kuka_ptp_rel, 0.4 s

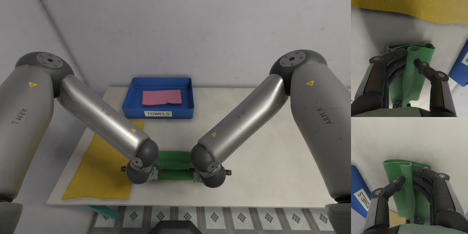R joints 99 10 -131 134 -70 -41 35, 388 -107 43, 43 -2 -90, -90 2 -43, 16, tips 0 -18 145, 23 16 147, 0 16 146, -23 16 147. L joints 99 12 -129 133 -68 -41 27, 398 102 44, 43 -1 -90, 90 -2 43, 17, tips 0 18 145, 23 -16 147, 0 -17 146, -23 -17 147. Torso joints 741. Base. Head 0 48. Camera 134 0 666, 67 0 -74, 0 -100 0

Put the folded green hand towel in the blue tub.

R: PTP_REL {A1 0.54, A2 3.81, A3 1.79, A4 -0.40, A5 3.34, A6 5.68, A7 -6.39}
R: GRIP(26.2)
R: SET_thumb({thumb_x 0.0, thumb_y -2.8, thumb_z -0.2})
R: SET_index({index_x 0.0, index_y 3.8, index_z -0.2})
R: SET_middle({middle_x 0.0, middle_y 2.9, middle_z 0.0})
R: SET_ring({ring_x 0.0, ring_y 2.9, ring_z 0.1})
L: PTP_REL {A1 0.50, A2 3.15, A3 1.62, A4 -0.63, A5 2.70, A6 6.17, A7 -5.57}
L: GRIP(28.0)
L: SET_thumb({thumb_x 0.0, thumb_y 3.7, thumb_z -0.2})
L: SET_index({index_x 0.0, index_y -3.9, index_z 0.0})
L: SET_middle({middle_x 0.0, middle_y -4.7, middle_z 0.0})
L: SET_ring({ring_x 0.0, ring_y -3.7, ring_z 0.1})
